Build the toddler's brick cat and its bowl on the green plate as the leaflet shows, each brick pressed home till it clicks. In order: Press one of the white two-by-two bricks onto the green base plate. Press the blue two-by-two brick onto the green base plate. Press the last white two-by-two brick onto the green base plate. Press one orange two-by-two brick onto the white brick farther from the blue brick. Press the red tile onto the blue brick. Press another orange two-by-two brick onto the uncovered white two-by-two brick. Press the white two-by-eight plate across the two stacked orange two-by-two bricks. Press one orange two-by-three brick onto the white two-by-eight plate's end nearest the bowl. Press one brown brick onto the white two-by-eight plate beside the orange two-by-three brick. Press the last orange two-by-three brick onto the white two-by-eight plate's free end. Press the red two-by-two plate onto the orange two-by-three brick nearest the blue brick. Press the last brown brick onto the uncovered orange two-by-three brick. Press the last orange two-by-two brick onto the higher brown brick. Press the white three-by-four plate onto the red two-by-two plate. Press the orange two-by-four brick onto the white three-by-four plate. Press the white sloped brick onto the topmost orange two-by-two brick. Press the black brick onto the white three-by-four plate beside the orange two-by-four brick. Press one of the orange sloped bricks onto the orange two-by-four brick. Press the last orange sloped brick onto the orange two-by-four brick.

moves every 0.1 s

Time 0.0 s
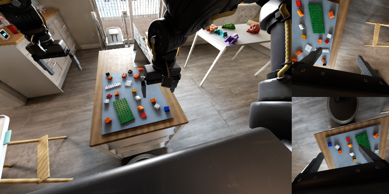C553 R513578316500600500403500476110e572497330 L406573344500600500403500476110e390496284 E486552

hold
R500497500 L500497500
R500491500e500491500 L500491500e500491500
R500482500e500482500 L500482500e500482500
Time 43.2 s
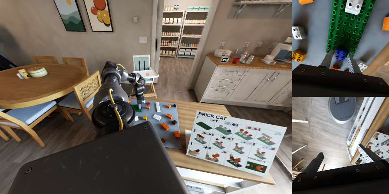C539 R585582230500600500461500592110e609502173 L485664418500600500494500600043e451560381 E567539

L505478512500506500500
L509481522500511500500
L513489530500516500500
L513497533500518500500
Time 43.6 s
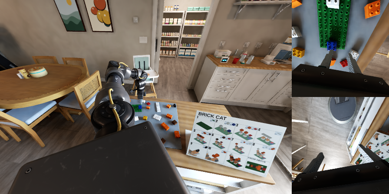C539 R585582230500600500461500592110e609502173 L489658428501600500512500599043e456559383 E567539

L512503532500517501500e544503507
L510505528501515501500
L509505521501511500500
L504508511501506500500
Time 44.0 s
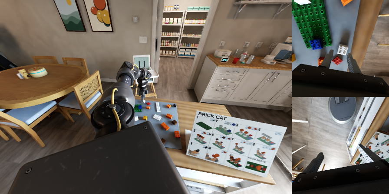C539 R585582230500600500461500592110e609502173 L493660438500600499530500595043e473562385 E567539

L502506506
hold
hold
hold
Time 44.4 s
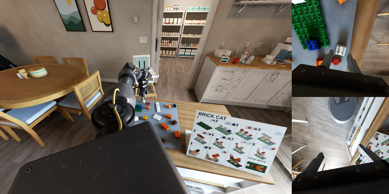C539 R585582230500600500461500592110e609502173 L493661439500600500531500595043e476563385 E567539

L499505500500499500500
L497511501
L497513501500499500500
L499510501500499500500
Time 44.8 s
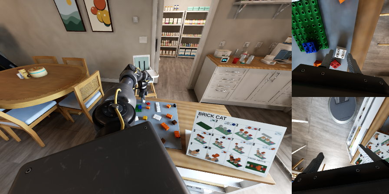C539 R585582230500600500461500592110e609502173 L492665439500600500530500595043e477566385 E567539

L500509500
L500508500
hold
L500501500
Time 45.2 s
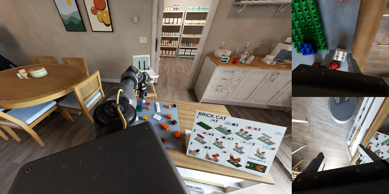C539 R585582230500600500461500592110e609502173 L492668439500600500529500596043e478568385 E567539

hold
L500500499500500500460
L500500499500500500460
L500500500500500500460
L500500500500500500465
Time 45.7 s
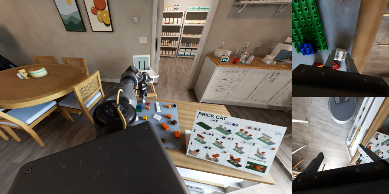C539 R585582230500600500461500592110e609502173 L492668439500600500529500596031e478568385 E567539

hold
hold
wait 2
L498492498
L494484494500499500500
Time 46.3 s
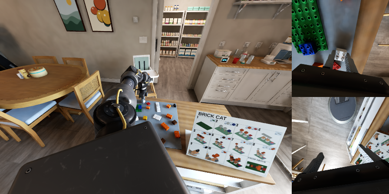C539 R585582230500600500461500592110e609502173 L492667439500600500529500596030e477567385 E567539

L484478485500494500500
L475478475500488500500
L466479468500484500500
L463483464499483499500
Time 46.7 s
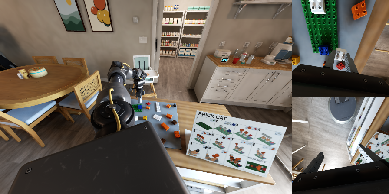C539 R585582230500600500461500592110e609502173 L483658430500600501515499599030e456559383 E567539

L464491464499483499500
L468501468499485500500
L479512479499491500500
L491519490
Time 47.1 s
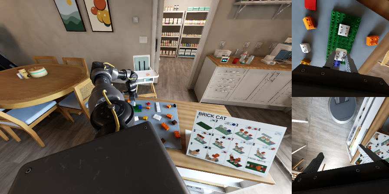C539 R585582230500600500461500592110e609502174 L470658418500600500495500600030e437558376 E567539

L498517498500499500500
L500511500
L500505500
L500502499
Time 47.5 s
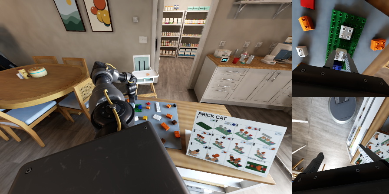C539 R585582230500600500461500592110e609502173 L469663416500600500494500600030e438558376 E567539

hold
L500500500
hold
hold
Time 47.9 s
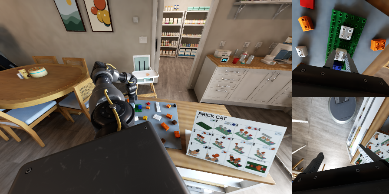C539 R585582230500600500461500592110e609502173 L469663417500600500494500600030e439558376 E567539

L499502500
L499504500
L500504500
L501504500
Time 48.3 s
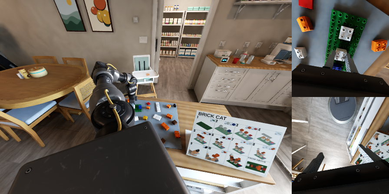C539 R585582230500600500461500592110e609502173 L469665417500600500494500600030e440558377 E567539

L500503500
L500504500
L500505500
L500507500
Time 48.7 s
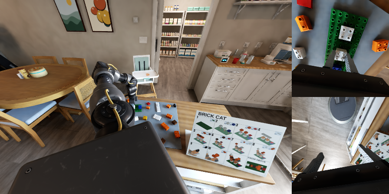C539 R585583230500600500461500592110e609502174 L469666417500600500494500600030e440559378 E567539

L500510500
L500510500
L500510500
hold
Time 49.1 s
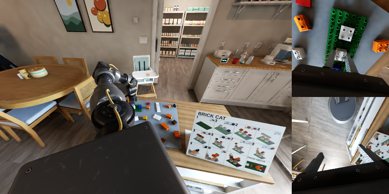C539 R585583230500600500461500592110e609502175 L469666418500600501494499600030e441559379 E567539

hold
hold
L499505500
L499501500499500500513
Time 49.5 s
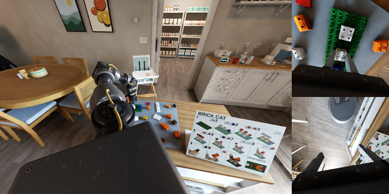C539 R585583230500600500461500592110e609502174 L469666417500600501494499600030e441559378 E567539

L499500500
hold
L500499499
hold
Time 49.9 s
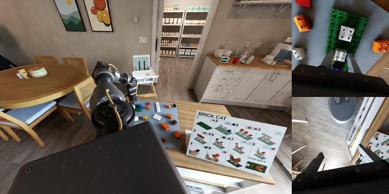C539 R585582230500600500461500592110e609502173 L469666417500600500494500600043e441559377 E567539

hold
L500500500
hold
hold
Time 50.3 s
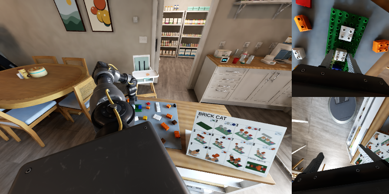C539 R585582230500600500461500592110e609502173 L469666417500600500494500600043e441559377 E567539

L500492499
L500484497
L499477490500501500500
L497475480500502500500
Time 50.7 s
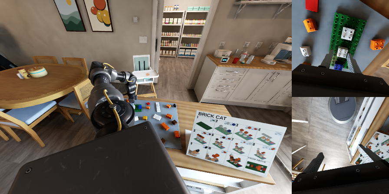C539 R585582230500600500461500592110e609502173 L469659414500600500495500600043e436558375 E567539

L495479467500504500500
L493487455500505500500
L493496450500506500500e470500480
L493501449499506500500e473501480
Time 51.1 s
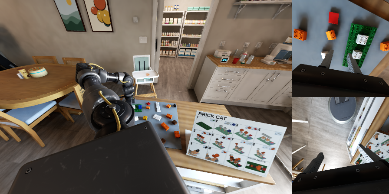C539 R585582230500600500461500592110e609502174 L466655396500600501502499600043e423556367 E567539

L493504448499506500500e477500482
L493505448499506500500e481498484
L493506449499506500500e483498485
L493507452500506500500e485499487
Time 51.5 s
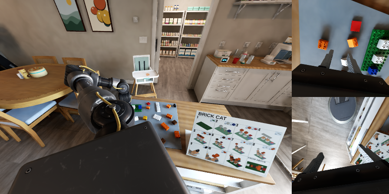C539 R585583230500600500461500592110e609502173 L463657375500600500511500599043e415556360 E567539

L494507457500505500500e488501489
L495507464499504500500
L497508475
L498508485
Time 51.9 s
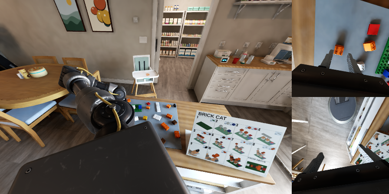C539 R585582230500600500461500592110e609502173 L462660361500600500516500599043e411556357 E567539

L499505494
hold
L500500500
hold
L500501500
L500506500
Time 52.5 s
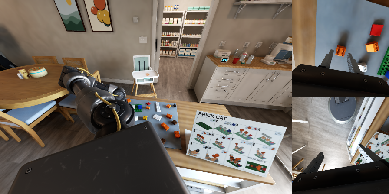C539 R585582230500600500461500592110e609502173 L461661360500600500515500599043e411556357 E567539

L501511500
L501512501
L500511500
L499510500
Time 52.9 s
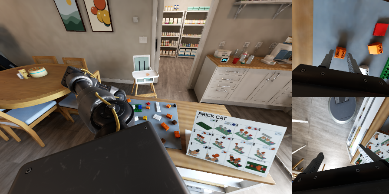C539 R585582230500600500461500592110e609502173 L462666360500600500516500599043e413558359 E567539

L500509500e501506501
L500505500
L500502500
hold
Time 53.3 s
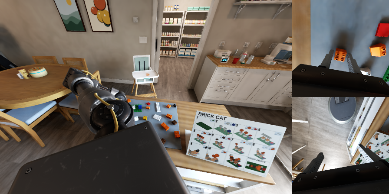C539 R585583230500600500461500592110e609502173 L461669361500600500516500599043e414560359 E567539

L500500500500500500460
L500500500500500500460
L500500499500500500460
L500499499500500500460
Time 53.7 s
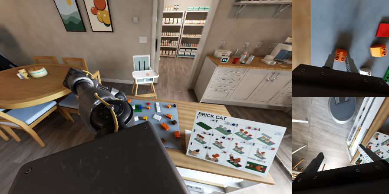C539 R585583230500600500461500592110e609502173 L461669360500600500516500599031e414560359 E567539

hold
L500500500
hold
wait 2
L500492502
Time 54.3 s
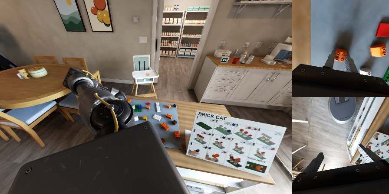C539 R585583230500600500461500592110e609502173 L462668361500600500516500599030e414560359 E567539

L500484505
L497480516500498500500
L495480529500497500500
L494483542500495500500e497496498
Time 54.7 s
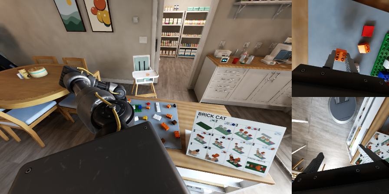C539 R585583230500600500461500592110e609502174 L460660370500600499513500599030e412556357 E567539

L493488549500494500500
L492491553501494500500
L492493554501494501500
L493495553500494501500e517503515
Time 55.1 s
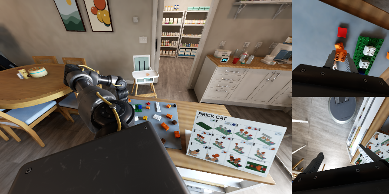C539 R585582230500600500461500592110e609502173 L457656391500600499503501600030e414555360 E567539

L493496553500493500500
L493497550501494500500
L493499545501495500500
L495503535501497501500
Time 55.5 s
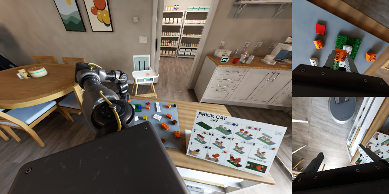C539 R585582230500600500461500592110e609501173 L454655411501600499495501600030e423556367 E567539

L496506523501498501500
L498508511
L499507503
L500505500
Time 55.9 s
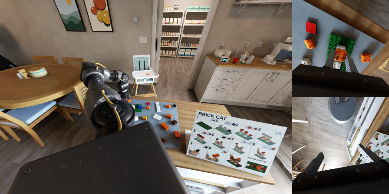C539 R585582230500600500461500592110e609501173 L453658416500600500494500600030e428556370 E567539

hold
L500501499
hold
hold
hold
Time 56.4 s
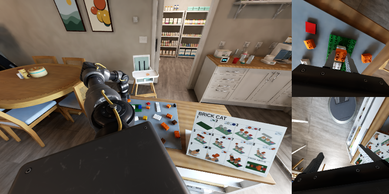C539 R585582230500600500461500592110e609501173 L453659416500600500494500600030e428556370 E567539

L500502500
L500504500
L500504500
L500504500
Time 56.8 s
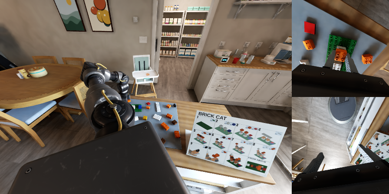C539 R585582230500600500461500592110e609501173 L453660416500600500494500600030e429557371 E567539

L500504500
L500504500
L500504500
L500507500
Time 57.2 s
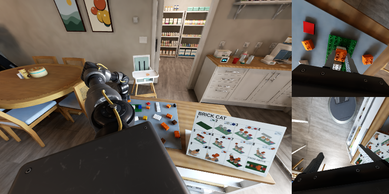C539 R585582230500600500461500592110e609502174 L453661416500600500494500600030e429557372 E567539

L500510500
L500510500
L500509500
hold
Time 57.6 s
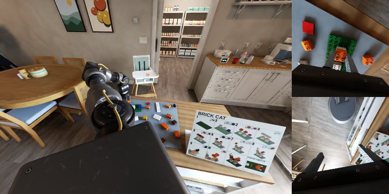C539 R585582230500600500461500592110e609502174 L453662417500600501494499600030e430557373 E567539

hold
L500505500
L500500500499500500513
hold
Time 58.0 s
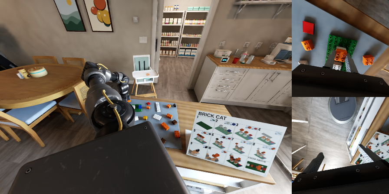C539 R585582230500600500461500592110e609501173 L453662416500600500494500600030e429557371 E567539

L500499500
hold
hold
hold
